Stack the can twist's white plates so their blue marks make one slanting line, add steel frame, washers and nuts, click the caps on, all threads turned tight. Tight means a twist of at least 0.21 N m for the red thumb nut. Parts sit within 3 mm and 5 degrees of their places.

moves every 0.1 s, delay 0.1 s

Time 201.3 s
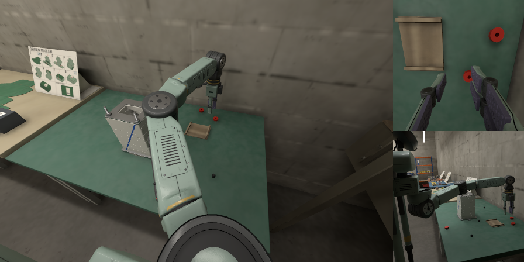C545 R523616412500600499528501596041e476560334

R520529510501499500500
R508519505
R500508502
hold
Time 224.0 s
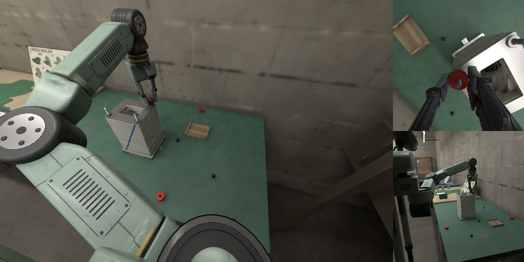C545 R454577378500600500415500447030e434545295

R500500500500557500500e500503502
R500500500501536500500
R500500500500514500500
hold
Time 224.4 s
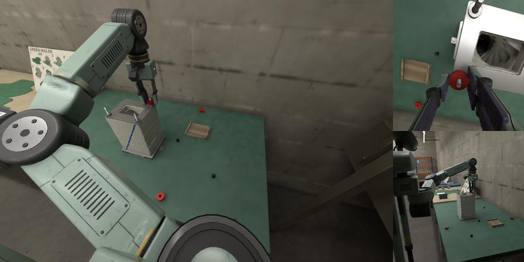C545 R454577378500600500400500509030e434547296

hold
R500500500500500500510
R500500500500500500507
hold
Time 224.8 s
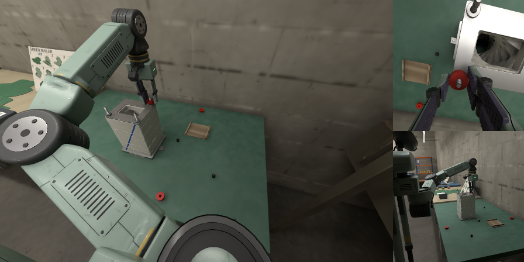C545 R455577378500600500400500510031e434547296

hold
R500500500500496500500
R500500500500475500500
R500500500500453500500
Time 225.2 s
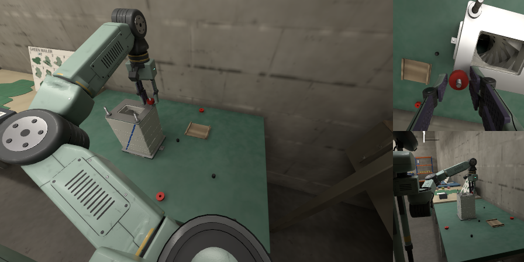C545 R455577378500600500400500504037e434547296

R500500500500441500500
R500500500500440500500e502487494
R499500500500440500500
R499500500501439500500
